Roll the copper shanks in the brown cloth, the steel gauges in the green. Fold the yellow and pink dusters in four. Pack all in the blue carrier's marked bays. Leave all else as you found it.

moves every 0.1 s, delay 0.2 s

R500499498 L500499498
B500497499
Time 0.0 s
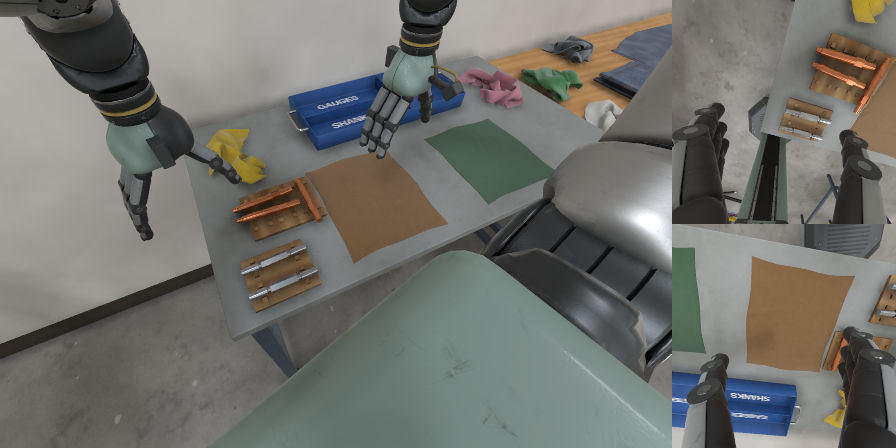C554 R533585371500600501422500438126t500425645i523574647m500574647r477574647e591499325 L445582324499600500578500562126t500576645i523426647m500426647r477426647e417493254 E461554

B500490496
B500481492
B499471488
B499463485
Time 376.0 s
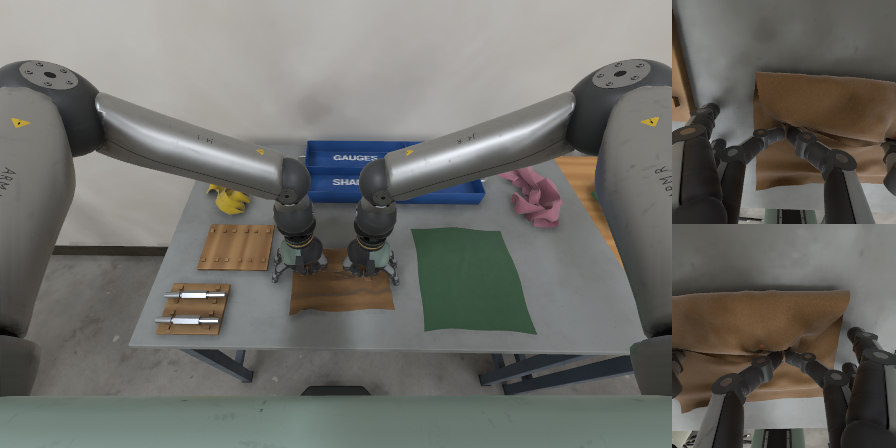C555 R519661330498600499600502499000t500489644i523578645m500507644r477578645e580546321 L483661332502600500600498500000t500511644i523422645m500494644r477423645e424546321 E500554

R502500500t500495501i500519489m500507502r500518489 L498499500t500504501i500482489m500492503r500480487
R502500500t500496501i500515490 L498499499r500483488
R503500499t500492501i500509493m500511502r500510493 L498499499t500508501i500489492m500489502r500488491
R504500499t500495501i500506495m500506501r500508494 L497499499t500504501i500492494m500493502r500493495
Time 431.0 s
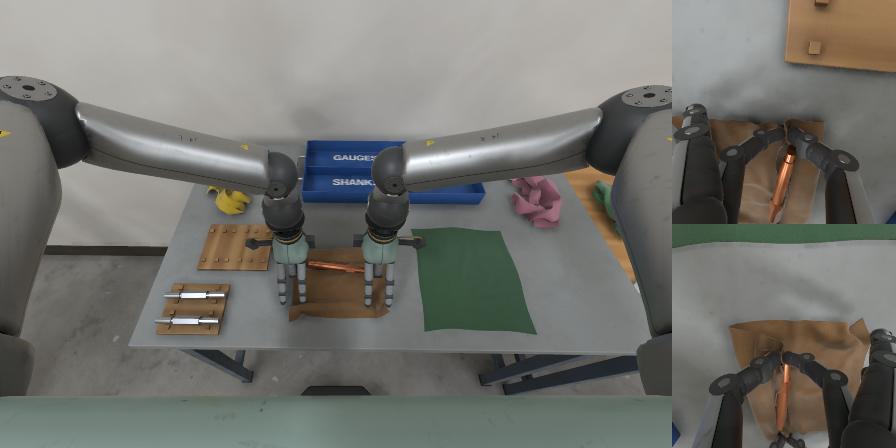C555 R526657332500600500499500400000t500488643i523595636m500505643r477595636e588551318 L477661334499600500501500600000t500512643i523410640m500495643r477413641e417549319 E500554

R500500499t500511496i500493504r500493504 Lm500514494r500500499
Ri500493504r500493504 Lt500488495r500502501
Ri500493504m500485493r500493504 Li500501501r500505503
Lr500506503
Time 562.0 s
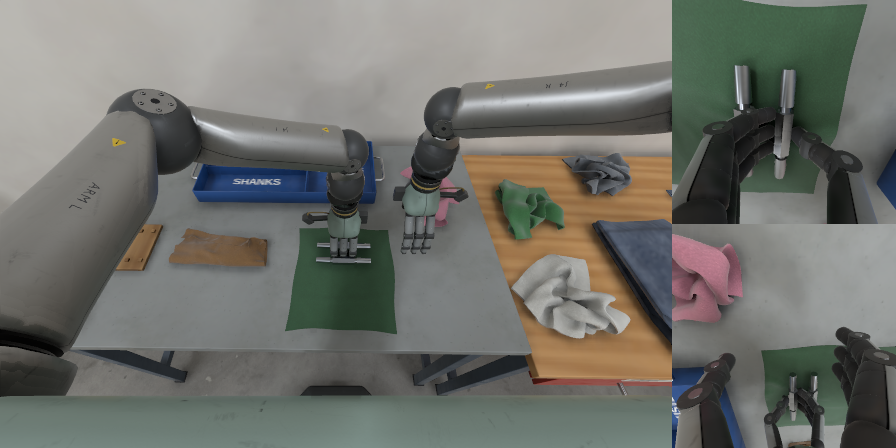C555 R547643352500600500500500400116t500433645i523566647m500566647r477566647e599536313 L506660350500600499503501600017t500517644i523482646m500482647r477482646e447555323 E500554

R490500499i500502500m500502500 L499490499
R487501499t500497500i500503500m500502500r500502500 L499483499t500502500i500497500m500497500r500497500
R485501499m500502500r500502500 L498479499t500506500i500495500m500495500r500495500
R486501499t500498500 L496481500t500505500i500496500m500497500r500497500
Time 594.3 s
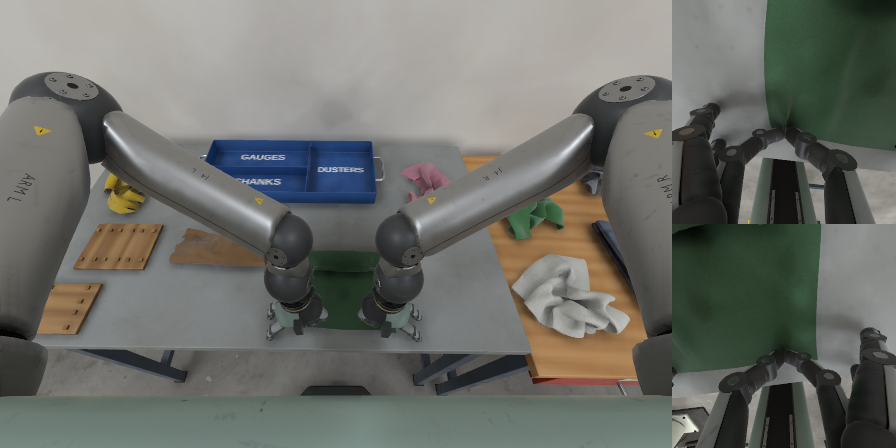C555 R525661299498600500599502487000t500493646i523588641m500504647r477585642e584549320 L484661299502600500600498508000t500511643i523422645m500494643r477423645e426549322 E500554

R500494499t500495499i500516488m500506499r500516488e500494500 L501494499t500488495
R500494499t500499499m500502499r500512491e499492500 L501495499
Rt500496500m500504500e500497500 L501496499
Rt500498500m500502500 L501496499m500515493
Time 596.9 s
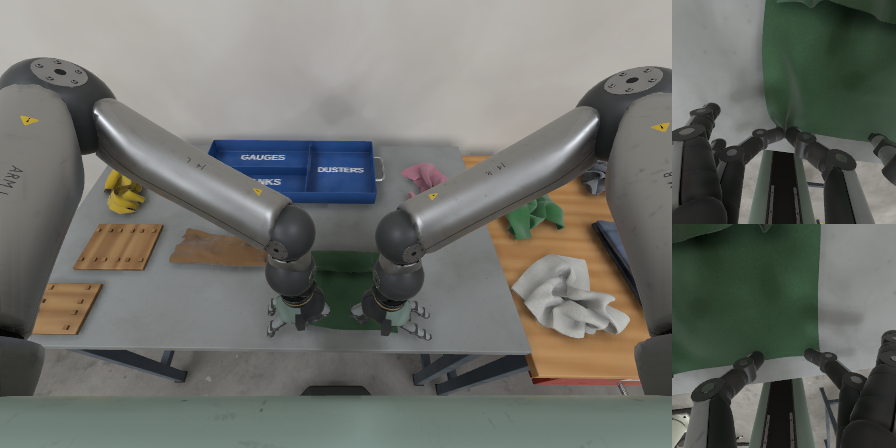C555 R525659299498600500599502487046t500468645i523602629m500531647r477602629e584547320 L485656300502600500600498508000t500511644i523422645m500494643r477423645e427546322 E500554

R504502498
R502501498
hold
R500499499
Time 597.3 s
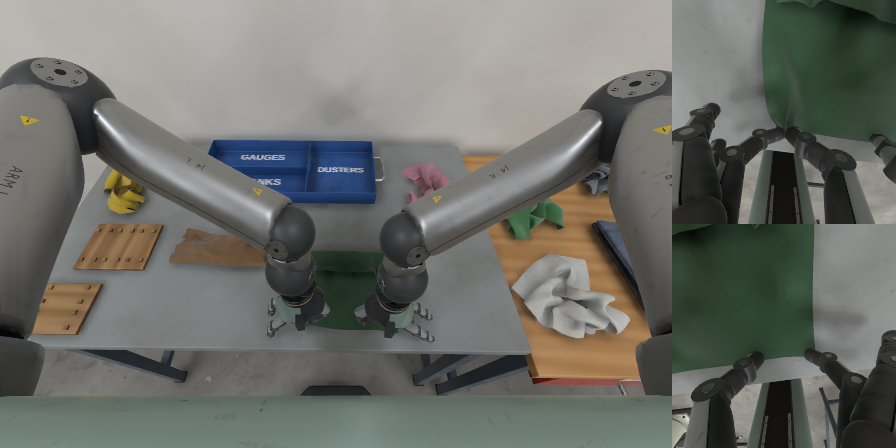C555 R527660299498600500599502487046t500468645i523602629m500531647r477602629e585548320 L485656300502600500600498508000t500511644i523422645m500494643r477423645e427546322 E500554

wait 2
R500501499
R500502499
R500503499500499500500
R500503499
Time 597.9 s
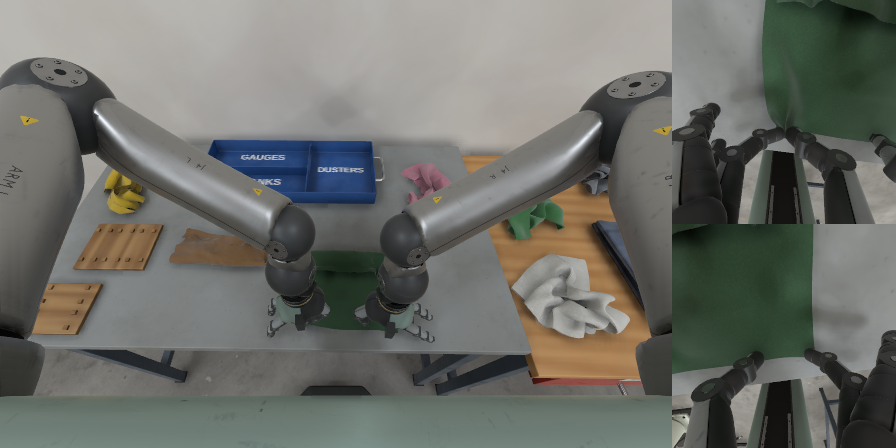C555 R527660299498600500599502487046t500468645i523602629m500531647r477602629e585548320 L485656300502600500600498508000t500511644i523422645m500494643r477423645e427546322 E500554

R499503499
R499503499
hold
hold
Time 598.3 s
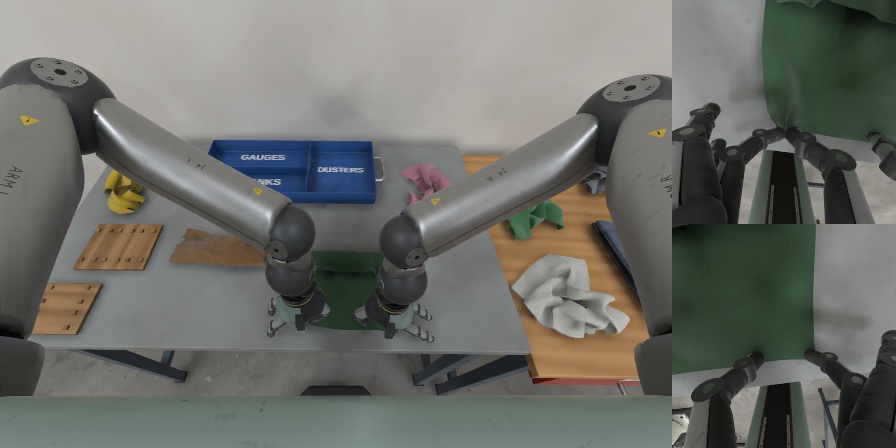C555 R527662299499600500599501488046t500468645i523602629m500531646r477602629e585549320 L485656300502600500600498508000t500511644i523422645m500494643r477423645e427546322 E500554

R499502499500500501500m500500501
R499502499500499501500t500506499i500499501m500492499r500499501
Rt500512497i500494505m500483496r500496503
R499502499500498501500t500516496m500477494r500493506
R499501499t500515496i500494505m500481494r500494505
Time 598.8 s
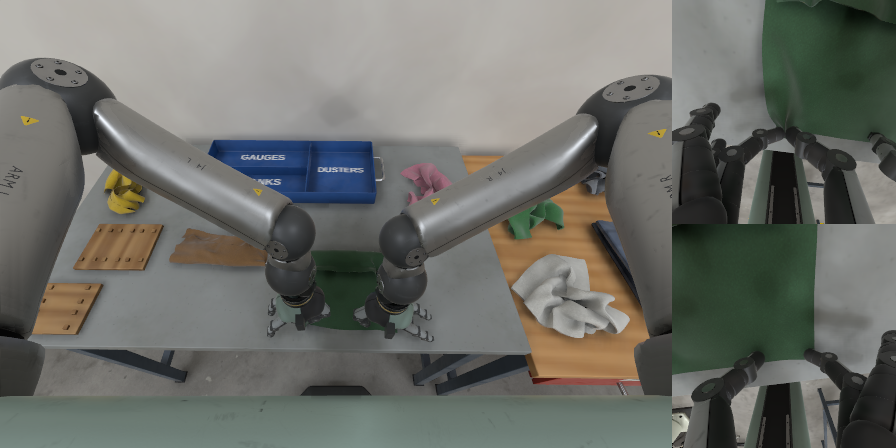C555 R527662299498600500599502489041t500470645i523602630m500528645r477602630e585549320 L485656300502600500600498508000t500511644i523422645m500494643r477423645e427546322 E500554

R499500499500499500500t500513497i500494505m500487496r500494505
R499500499500498500500t500508499i500493505m500496500r500494505
Rt500503501m500501503r500494504
R499499499500499500500t500498502i500499500m500505504r500499500
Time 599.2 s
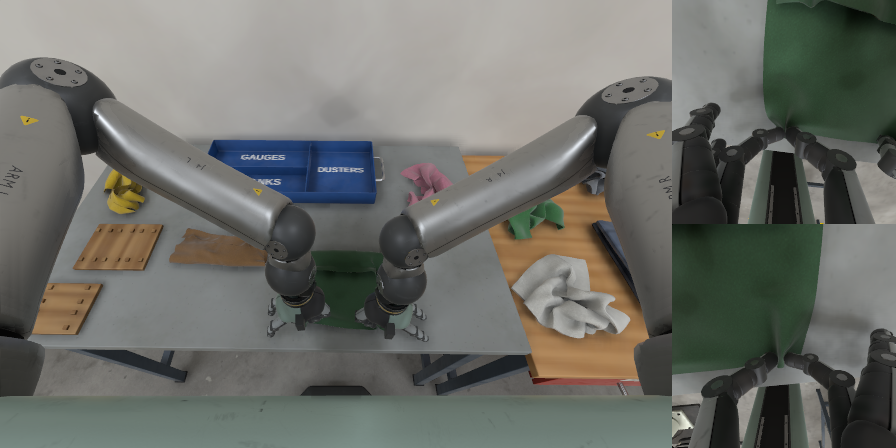C555 R526662299498600500600502491003t500485641i523595636m500506639r477595636e585550320 L485656300502600500600498508000t500511644i523422645m500494643r477423645e427546322 E500554

R499499499500499500500t500494503i500508494m500509505r500507494
R499500499500498500500t500492503i500512491m500511504r500510492
R499500499t500493503i500510492m500508503r500510492
R499500499501498500500t500494503m500507503
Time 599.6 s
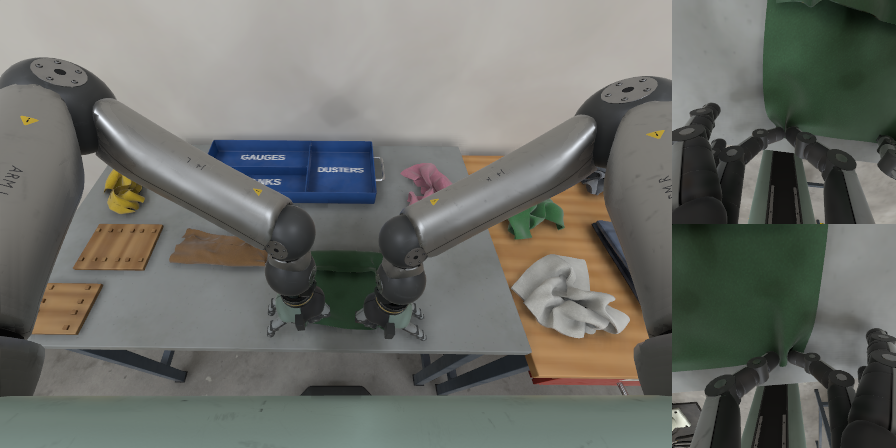C555 R526662299498600500600502494010t500485643i523595635m500512644r477594636e585550320 L485656300502600500600498508000t500511644i523422645m500494643r477423645e427546322 E500554

R499501499t500498502m500503502
R499502499500499500500t500501500m500498500
R499502500500498500500t500507498i500499500m500489497r500496504
Rt500512495i500497502m500481492r500494505
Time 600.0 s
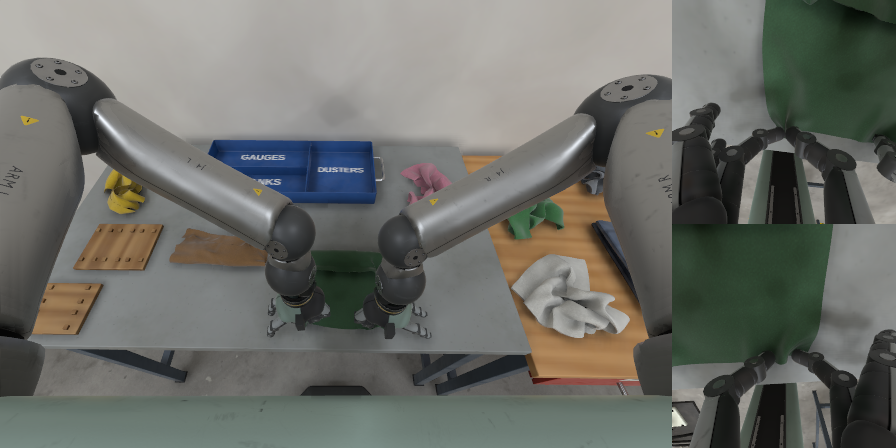C555 R526662299498600501600502496017t500481645i523600632m500516646r477602630e584549320 L485656300502600500600498508000t500511644i523422645m500494643r477423645e427546322 E500554

R499501499500499499500t500514495i500495504m500481492r500494505
R499501498500498499500t500511496i500496503m500487494r500494505
R499500499500498500500i500497502r500494505
Rt500510497i500498501m500487495r500493505
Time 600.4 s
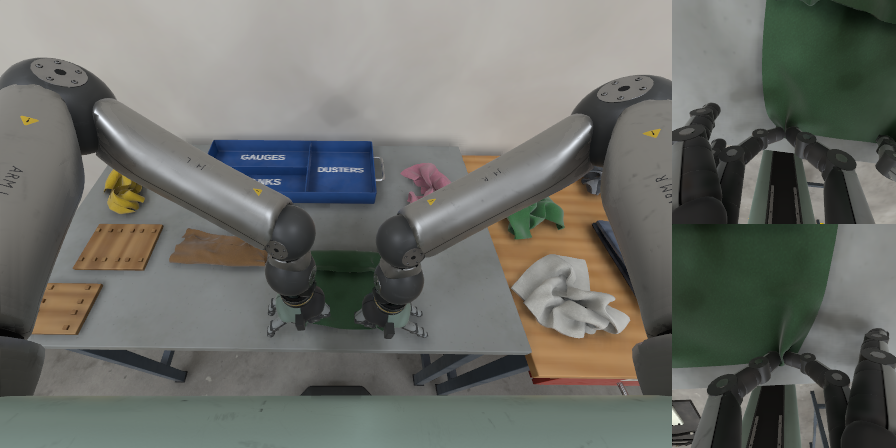C555 R525662299498600500600502498000t500488642i523593637m500506642r477596634e584549320 L485656300502600500600498508000t500511644i523422645m500494643r477423645e427546322 E500554

R499500499500499500500i500499500
R499500499500498500500
R499500499500498500500t500511496i500503498m500485494r500496502
Rm500485493r500496502
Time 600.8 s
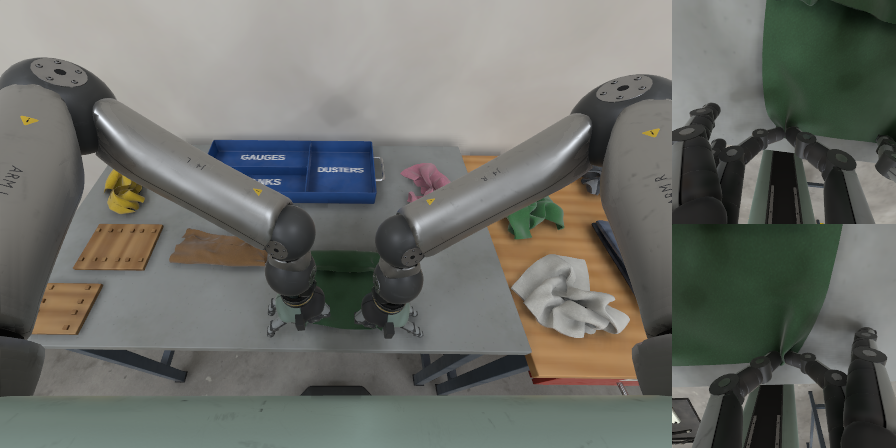C555 R525662299498600500600502501000t500489643i523585642m500507643r477589640e583549320 L485656300502600500600498508000t500511644i523422645m500494643r477423645e427546322 E500554

Rr500495503
Rt500511495r500495503
Ri500503498m500484492
Rr500498501
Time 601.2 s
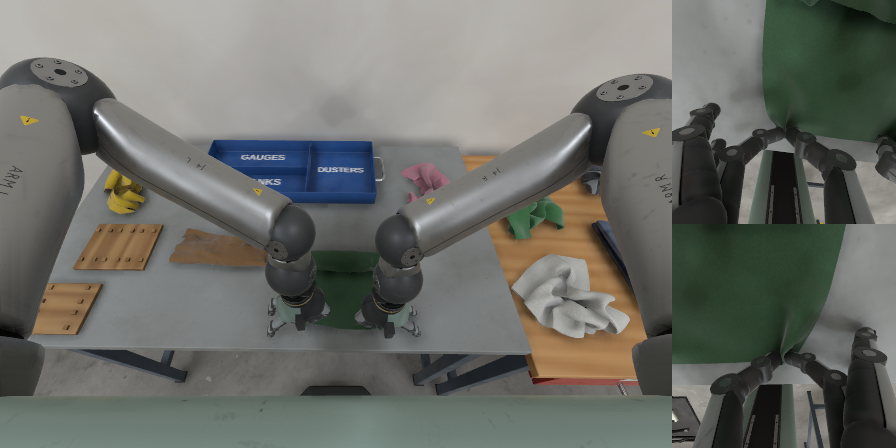C555 R525662299498600500600502502000t500489643i523586642m500507644r477585642e583549320 L485656300502600500600498508000t500511644i523422645m500494643r477423645e427546322 E500554

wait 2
Rr500499500
hold
Rr500499500
Rr500497501
R499500499 L500499499
R499494501500501499500 L500495501500501500500
R499486503500502499500 L499490503500503501500
R499476506500503499500 L498484506500505501500
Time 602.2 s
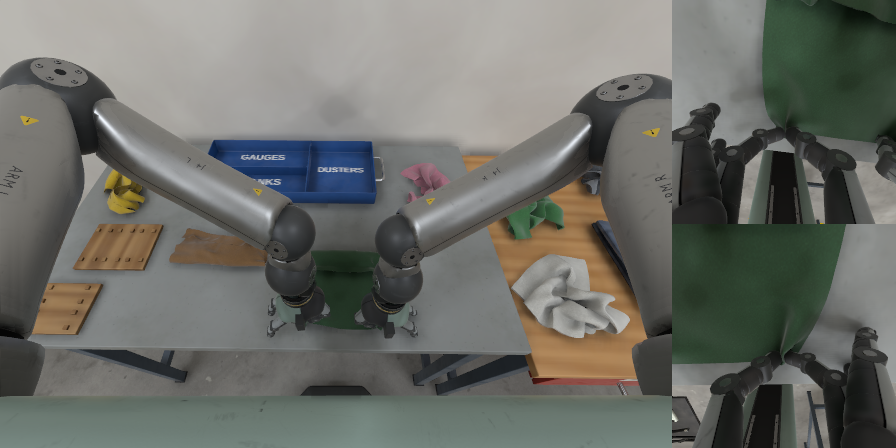C555 R525662299498600500600502502000t500489643i523586642m500507644r477579645e583549320 L485656300502600500600498508000t500511644i523422645m500494643r477423645e427546322 E500554

R500469508500503498500e502471498 L499480508500506501500
R499468510500503499500 L499479509500505501500
R499471511500502499500 L499479511500504501500
R500474514 L500478514
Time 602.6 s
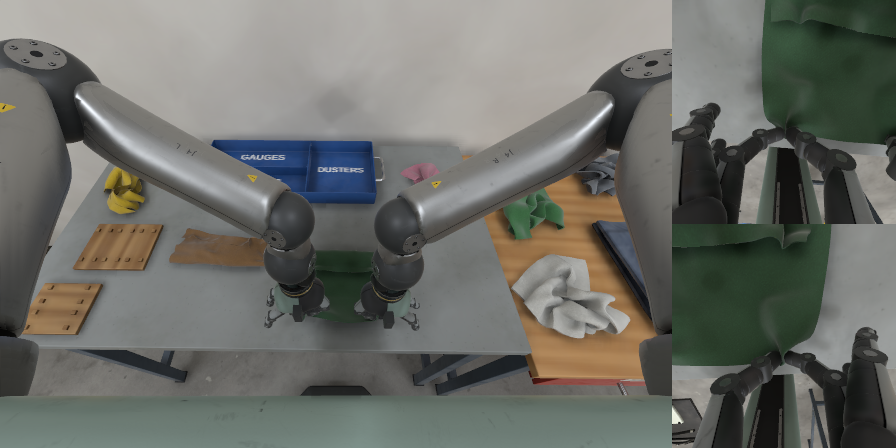C555 R524652302499600500600501498000t500489643i523586642m500507644r477578645e583541320 L485650303501600500600499501000t500511644i523422645m500494643r477423645e425540321 E500554

R500477516 L501478516
R501478518 L501478519e494482495
R501479520 L501479521e495483495
R501483521 L502482521e496487496
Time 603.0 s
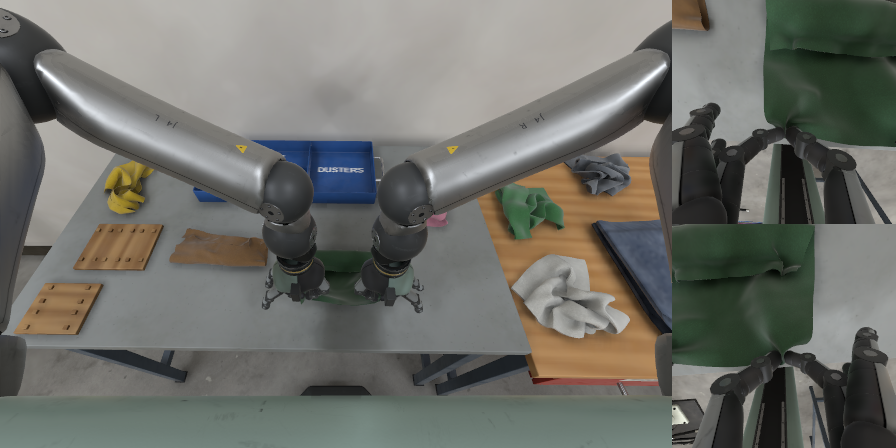C555 R524641308500600500600500496000t500489643i523586642m500507644r477578645e586532318 L485641309500600500600500498000t500511644i523422645m500494643r477423645e423533319 E500554

R501485522 L502485521
R501487524 L501487523
R501489524 L501489524
R502490525 L501490526
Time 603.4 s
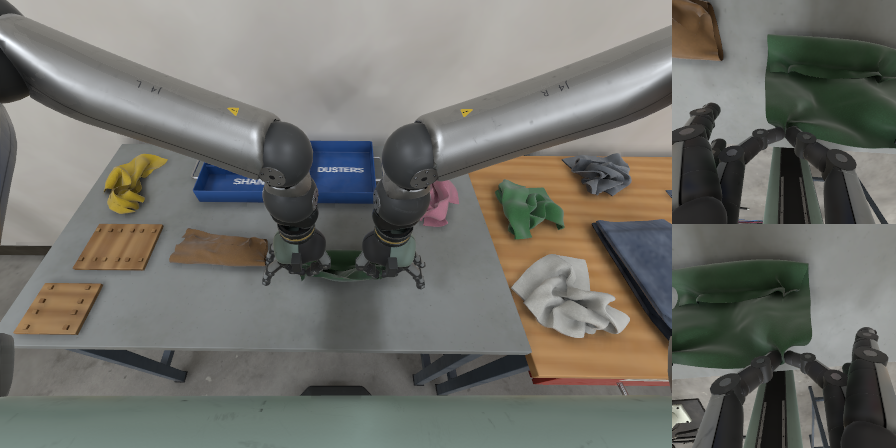C555 R525633318500600500600500496000t500489643i523586642m500507644r477578645e589526315 L486633319500600500600500498000t500511644i523422645m500494643r477423645e422526318 E500554

R502492526 L501491526
R501495526 L501494526
R501497526 L502498527
R501501526e492500503 L502501526
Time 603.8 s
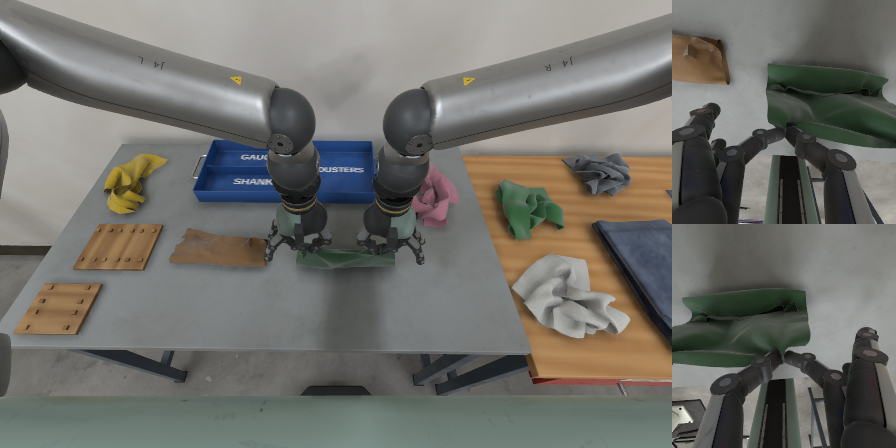C555 R526629329500600500600500496000t500489643i523586642m500507644r477578645e590524314 L486628330500600500600500498000t500511644i523422645m500494643r477423645e422524317 E500554

R501504527 L501504527
R501506527 L501507526
R502508525 L502508525
R502510523 L501510523
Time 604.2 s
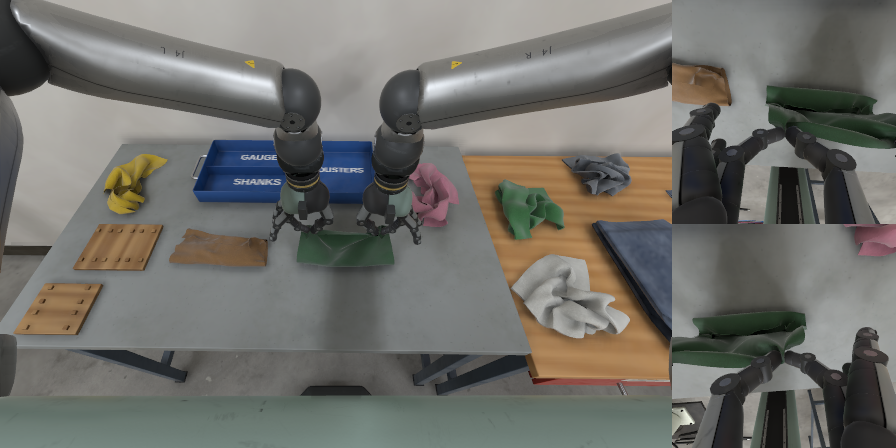C555 R526629341500600499600500497000t500489643i523586642m500507644r477578645e587525315 L487629342499600499600501498000t500511644i523422645m500494643r477423645e425525318 E500554

R501511522 L501511522
R501514521 L501514521
R501517519 L501518520
R501520518 L501520518
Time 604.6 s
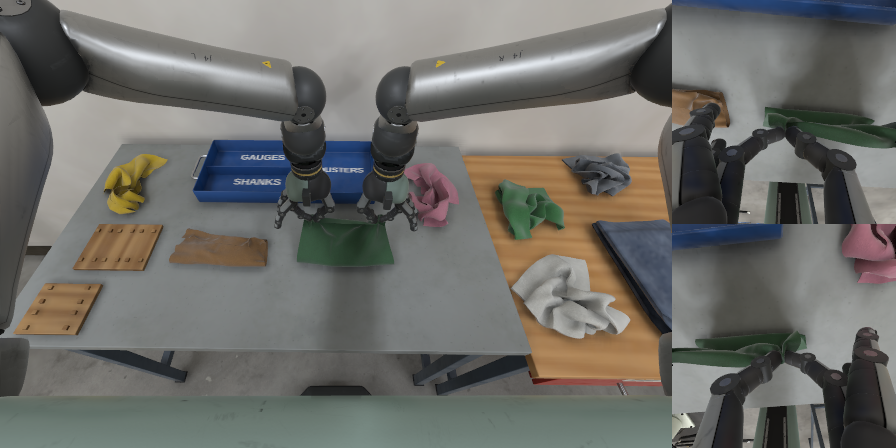C555 R527634352500600499600500496000t500489643i523586642m500507644r477578645e583528317 L488634353499600499600501498000t500511644i523422645m500494643r477423645e430529320 E500554

R501522517 L501522516501500500500
R501524515 L501524515
R501526514 L501527514
R501524511 L501525511
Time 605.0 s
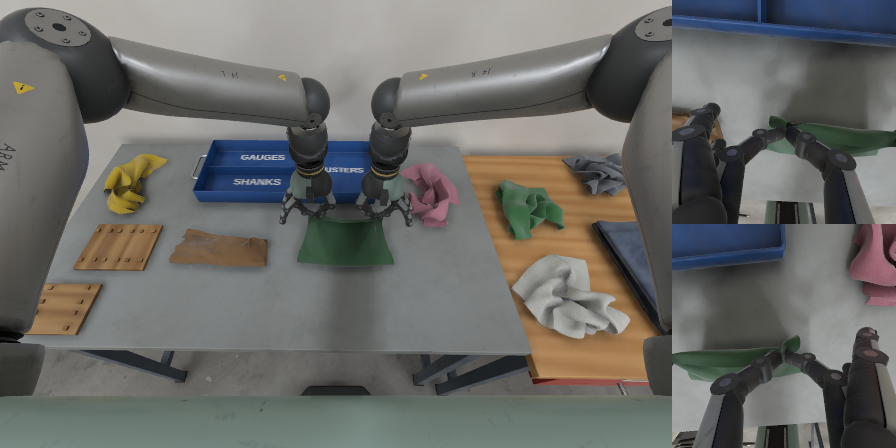C555 R528643361500600499600500496000t500489643i523586642m500507644r477578645e578535320 L488643362499600499600501498000t500511644i523422645m500494643r477423645e436536322 E500554

R501519508 L501519508
R500511504 L500510504
hold
hold
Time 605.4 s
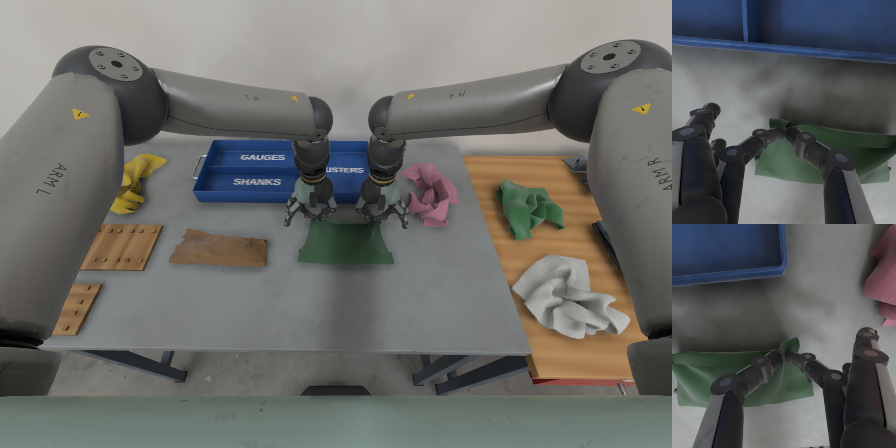C555 R528654366500600499600500496000t500489643i523586642m500507644r477578645e574542321 L489653367499600499600501498000t500511644i523422645m500494643r477423645e442544323 E500554

hold
hold
hold
hold
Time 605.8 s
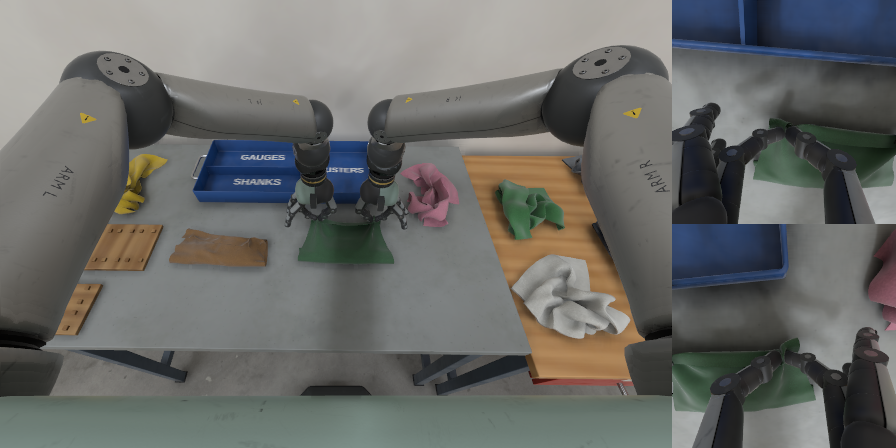C555 R528654367500600500600500496000t500489643i523586642m500507644r477578645e573543322 L489654368499600500600501498000t500511644i523422645m500494643r477423645e442545323 E500554

hold
R501502498 L499502498
R501505498 L498506498
R502509498 L497509498500500499500
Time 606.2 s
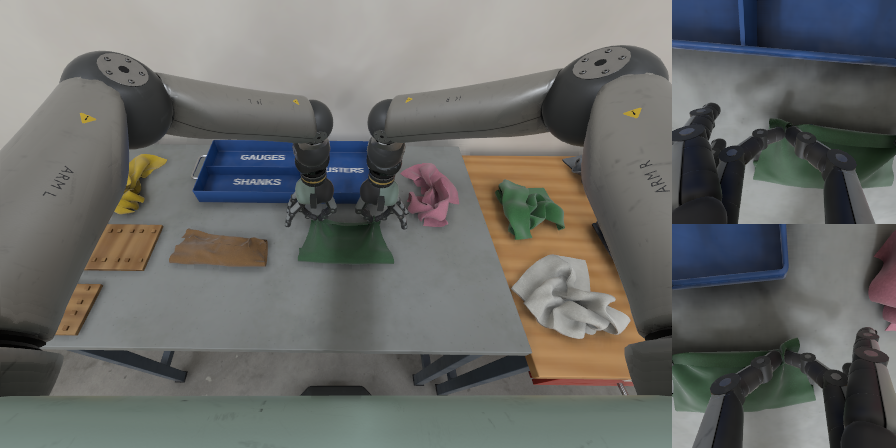C555 R528655367500600500600500496000t500489643i523587642m500507644r477578645e573543322 L489654368499600500600501498000t500511644i523422645m500494643r477423645e442545323 E500554

R502510499 L497510498
R502509499 L497510498
R501506498 L498507498
R501503498
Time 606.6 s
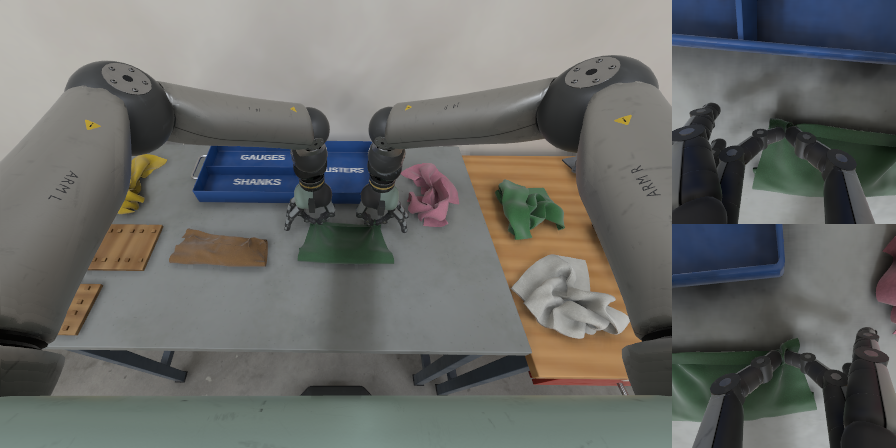C555 R529659367500600500600500496000t500489643i523587642m500506644r477578645e573545322 L488659367500600500600500498000t500511644i523422645m500494643r477423645e441547323 E500554

L499500499
hold
Rt500512495
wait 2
Lt500489495m500513494
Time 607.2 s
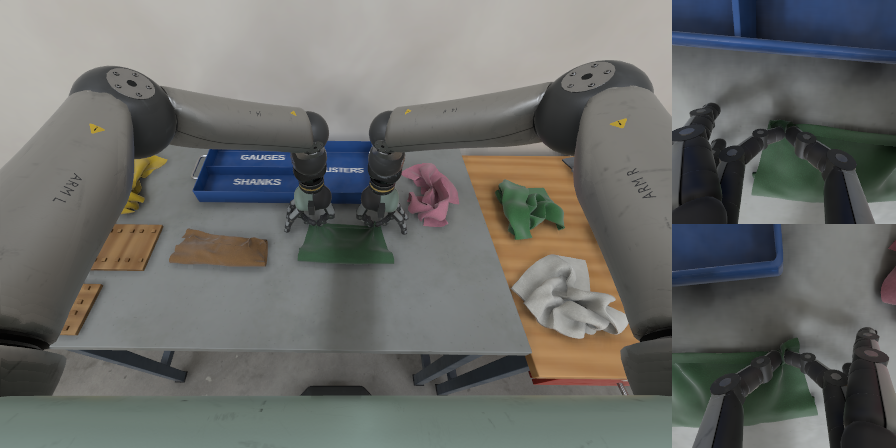C555 R529660366500600500600500496000t500489644i523587642m500506644r477578645e573547322 L488660367500600500600500498000t500511644i523422645m500494643r477423645e441548323 E500554

Ri500503498 L498499498
R501499499t500510496i500504497m500487494r500504498 L497499499t500491496i500496499m500510496r500496498
R502498499t500504499i500508494m500496499r500513493 L496499499t500497499i500488494m500503500r500485492
R503498499500500501500t500497501i500514490m500506502r500519489 L495500499501501501500t500505501i500480488m500493503r500484491
R503498499i500513490m500506503r500517489 L495499499t500503501i500483488m500494503r500482489
R503498499t500495501m500510503r500513490 L495498499500500500500t500506501i500488491m500490502r500486490
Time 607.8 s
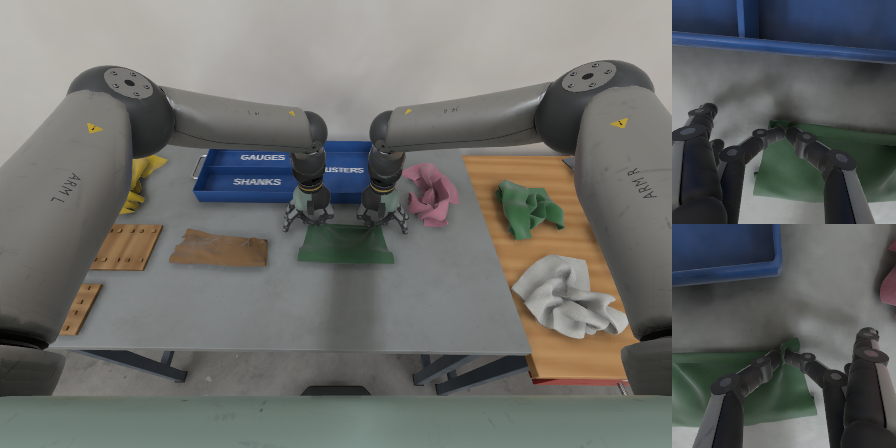C555 R530660367500600500600500496001t500488644i523587641m500507644r477582643e573546322 L487660367501600500600499498000t500511644i523418643m500494644r477418643e441548323 E500554

R502497500t500498500i500505496m500504501 L495498500t500501501i500493494m500497501
R501494501t500497500i500504497m500503500 L494497500t500504500m500496500
R502492501t500499500i500504496m500500499 L493495501t500501500m500499500
R503488499t500496500i500504496m500503500r500501499 L493490499t500504500m500496500
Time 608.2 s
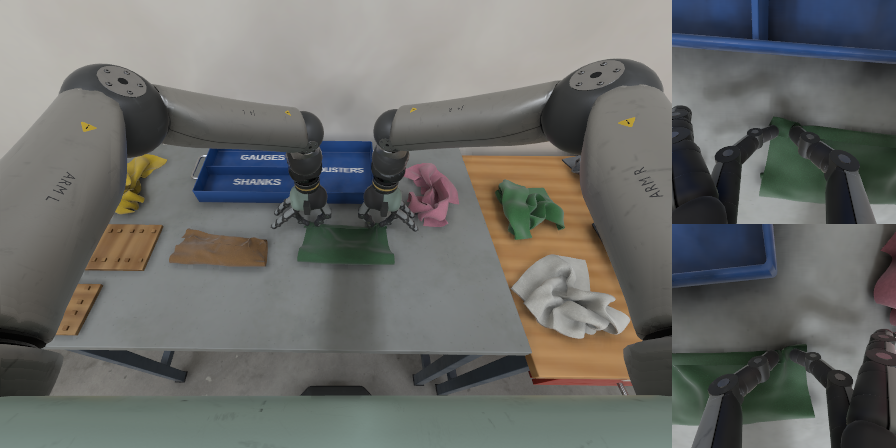C555 R531659367499600500600501496012t500485645i523597634m500515647r477601631e575546322 L485660368500600500600500497012t500516645i523400631m500486647r477399630e439548323 E500554

R504483496t500499500m500501500 L492486496t500501500m500499500
R505474491t500496500m500504500 L492478492t500504500m500497500
R506467486t500499500m500501500 L491470487t500501500m500500499e486475496
R506467485t500496500m500504500e512477494 L493469486t500504500m500497500e487476495
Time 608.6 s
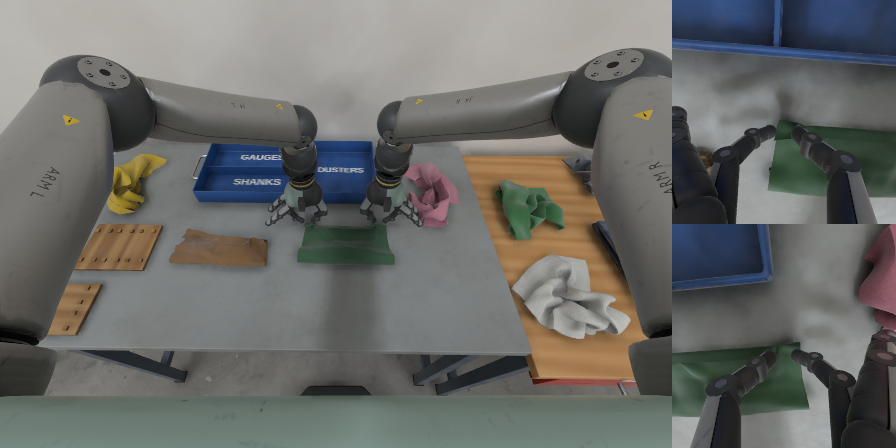C555 R532655367499600500600501496016t500482645i523598633m500516647r477602629e577543321 L482656367500600500600500498017t500518645i523398629m500483647r477398630e436545322 E500554

R505474487t500494500m500505500 L495475488t500505500m500494500
R503484492t500495500m500505500 L496485493
hold
Lm500499500
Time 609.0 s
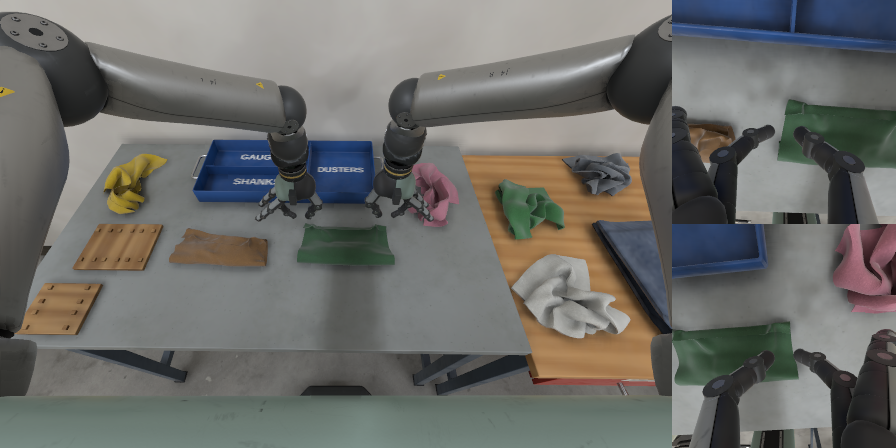C555 R535641362499600500600501496023t500479645i523598633m500520647r477602629e584533318 L479644363500600501600500497023t500521645i523398629m500481646r477398630e429535321 E500554

L500499499
hold
R500498498 L500498498
hold
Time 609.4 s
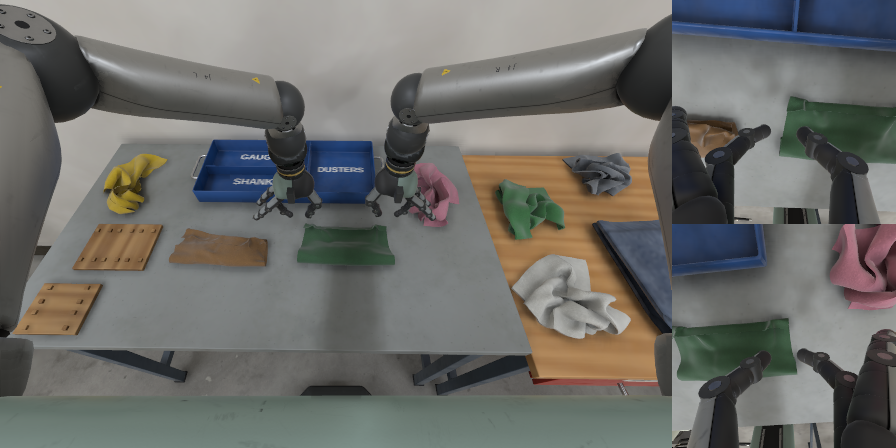C555 R535640361499600500600501496029t500476645i523598633m500523647r477602629e584532317 L478643362500600500600500498029t500524645i523398629m500477647r477398630e428534320 E500554

hold
R500499499
hold
hold
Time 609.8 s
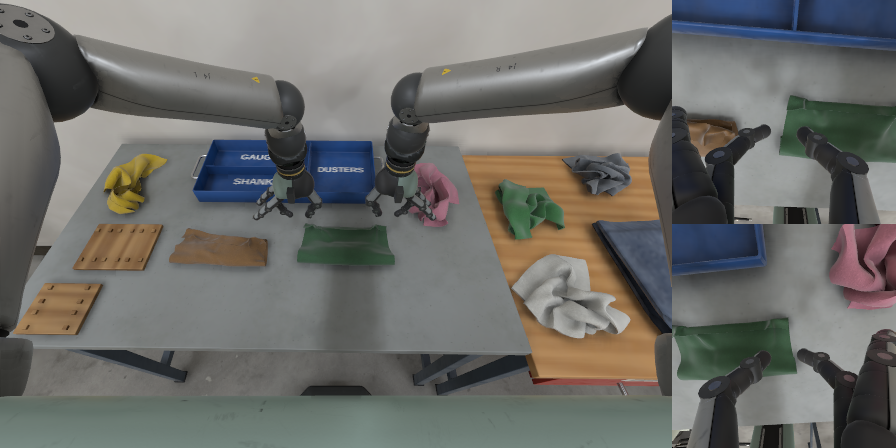C555 R535640361499600500600501496029t500476645i523598633m500523647r477603629e584532318 L478643362500600500600500498029t500524645i523398629m500477647r477398630e428534320 E500554

R502498498501502500500t500499500 L502499498
R504497498501505499500m500501500 L505498498500499500500t500501500m500499500
R507495497500508500500 L510497498
R510494496500510500500t500499500 L513496498500499500500
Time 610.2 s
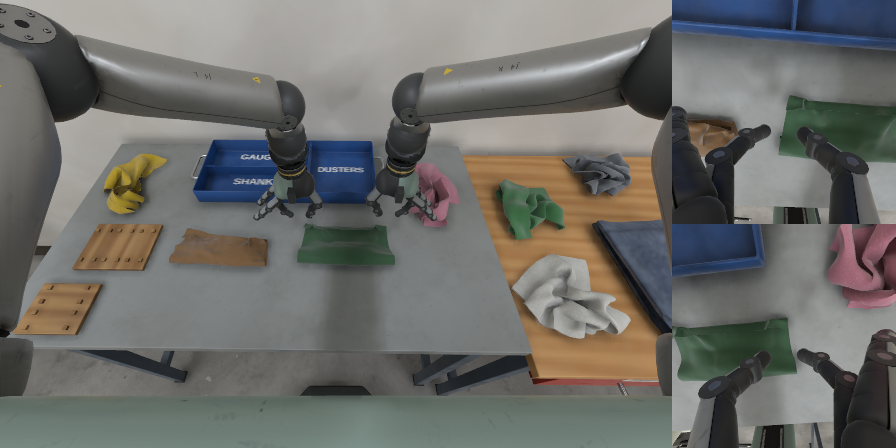C555 R536640361499600501600501494030t500475645i523598633m500523647r477602629e585532317 L479643362500600500600500498029t500524645i523398629m500477647r477398630e428534320 E500554

R513493495500513500500 L517495497500498500500t500501500
R515492494500515500500t500499500m500501500 L520495497500497500500t500501500m500499500
R516492493500516500500 L521494497
R517492493500517499500t500499500m500501500 L522494496500498500500t500501500
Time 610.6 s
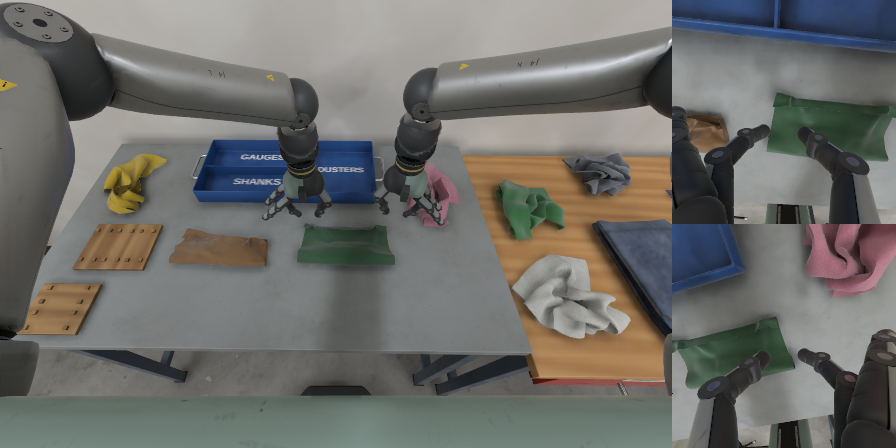C555 R540637359499600500597501477031t500475645i523598633m500524647r477602629e589531316 L485641362500600500600500500031t500525645i523398629m500476647r477398630e432534321 E500554

R517491494500518499500 L523494497500497500500
R517491494500518500500t500499500m500501500 L522494497500497500500t500501500m500499500
R516491494500517500500 L521494497500498500500
R515492494500516500500t500499500 L520495497500498500500t500501500
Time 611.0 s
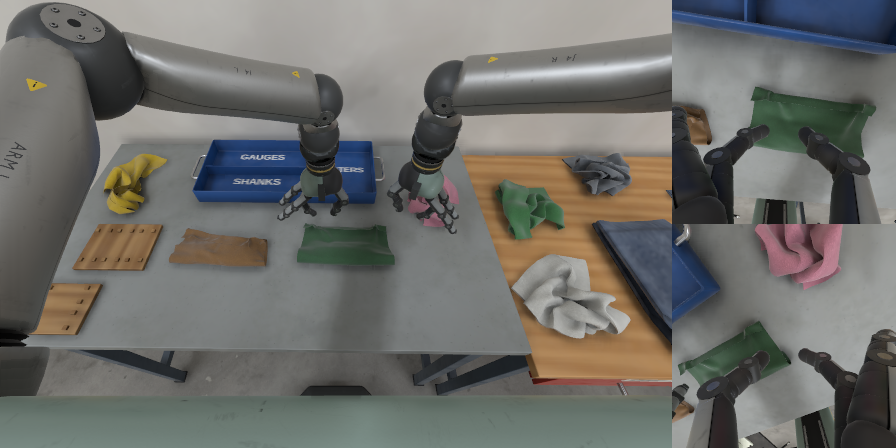C555 R548634357500600501588500452033t500474645i523598633m500525647r477602629e597530313 L495639361500600500600500504033t500526645i523398629m500475647r477398630e439534322 E500554

R513493495500514499500 L517495497500498500500
R510494496500511499500t500499500m500501500 L513496497500498500500t500501500m500499500
R506495497500507500500 L509497498
R503496497500505500500 L505498499
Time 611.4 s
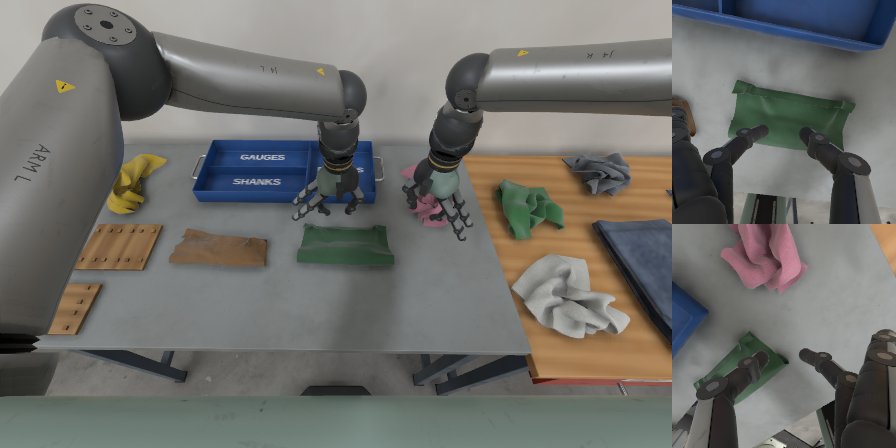C555 R554631355500600501575500433035t500473645i523598633m500525647r477602629e603530309 L503637360500600500600500507034t500527645i523398629m500475647r477398630e446534322 E500554

R501498498 L502498499
L500499498
hold
hold
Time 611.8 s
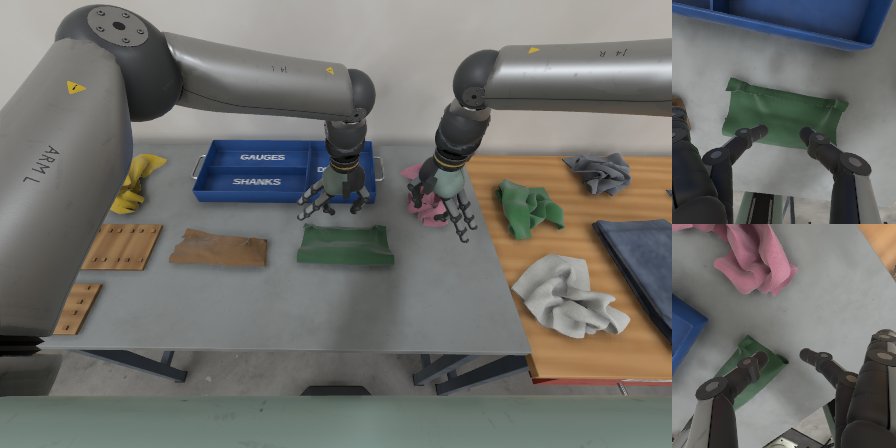C555 R556630355500600500570500429036t500472645i523598633m500526647r477602629e605530308 L506636360500600500600500508036t500527645i523398629m500474647r477398630e449534321 E500554

hold
hold
hold
R498500499 L498499498
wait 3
L499499499 B500499500
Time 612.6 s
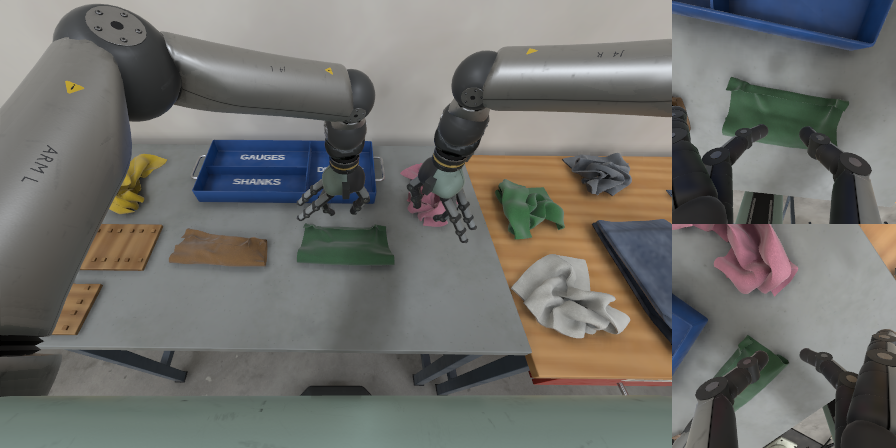C555 R555630355500600500570500429036t500472645i523598633m500526647r477602629e605530308 L506637360500600500600500508036t500527645i523398629m500474647r477398630e449534321 E500554

B500493500
R500499498 B501481500
B501467500
R505500499 B501456500
B502449500
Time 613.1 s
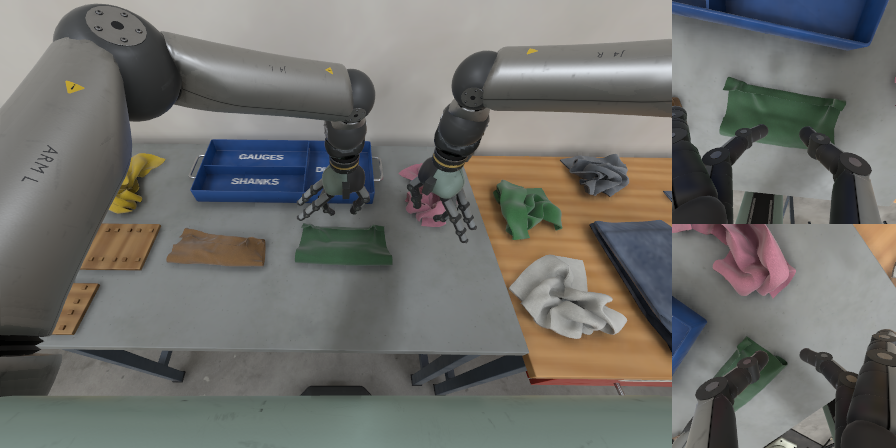C555 R556630355501600500570500429036t500472645i523598633m500526647r477602629e607530308 L507636360500600500600500508036t500527645i523398629m500474647r477398630e451534322 E500554

B502445499
B502447500
B501452500
B501461500
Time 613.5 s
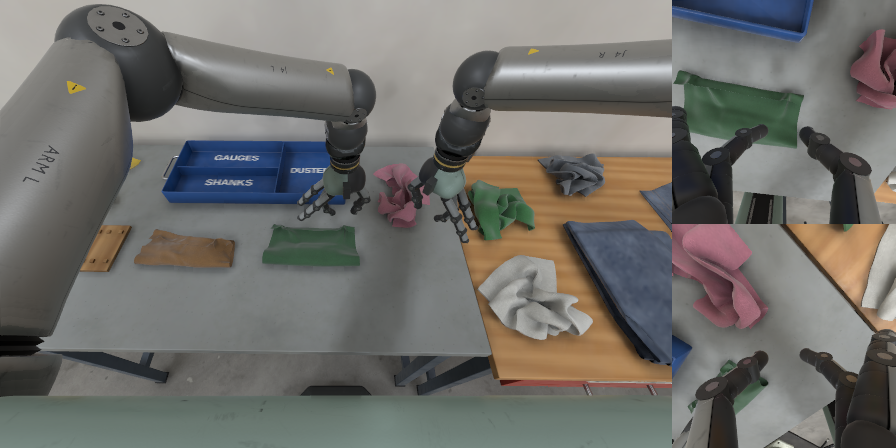C555 R556630355500600500570500429036t500472645i523598633m500526647r477602629e605530308 L506636360500600500600500508036t500527645i523398629m500474647r477398630e449534322 E500554

B501472500
B501486500
hold
hold
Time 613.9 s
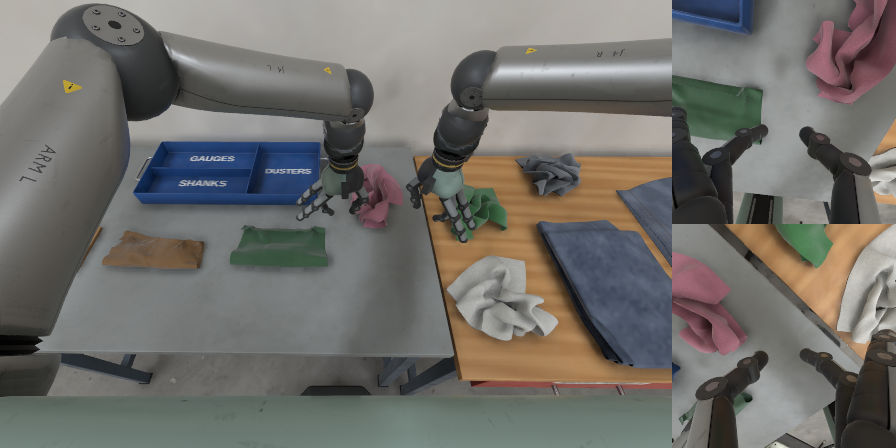C555 R554630355500600500570500429036t500472645i523598633m500526647r477602629e603530308 L505636360499600500600501508036t500527645i523398629m500474647r477398630e447534322 E500554

hold
hold
hold
hold
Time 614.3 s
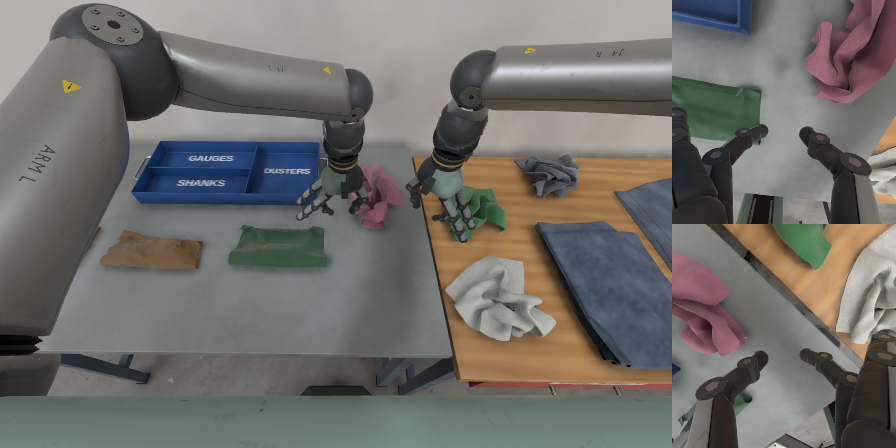C555 R555630354501600500571500429036t500472645i523598633m500526647r477602629e606530308 L506636360500600500600500508036t500527645i523398629m500474647r477398630e450534321 E500554

hold
hold
R499499499 L499500499
R504499502 L508503501
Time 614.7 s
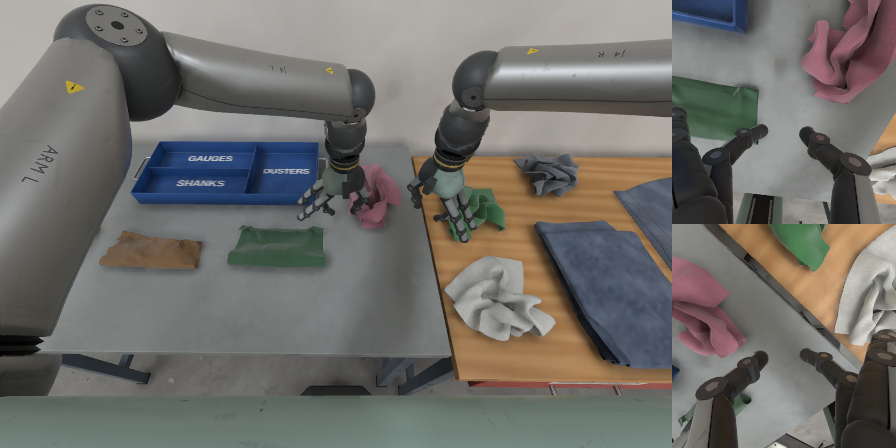C555 R555630355500600500570500429036t500472645i523598633m500526647r477602629e605530308 L506636360500600500600500508036t500527645i523398629m500474647r477398630e449534321 E500554

R511499506 L518508504500500499500
R517499509 L529513507
R520499511 L534516508501500499500
R518499510 L531514507
